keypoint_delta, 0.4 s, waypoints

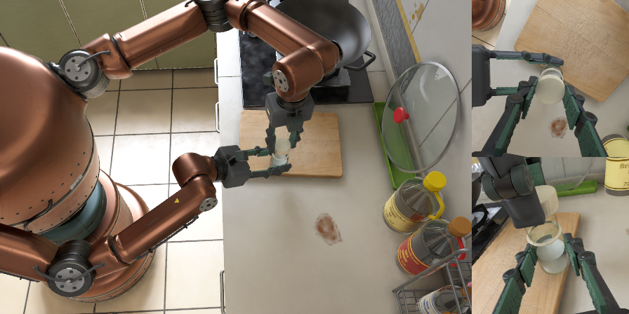R 116 989 540, 84 41 35, 39 0 -92, 45. L 117 897 540, 0 100 0, 97 0 26, 43. Camera 1071, 0 87 49, 100 0 0

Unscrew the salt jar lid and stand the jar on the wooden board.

R500500500503499491497499508 L507508427493500489508500510
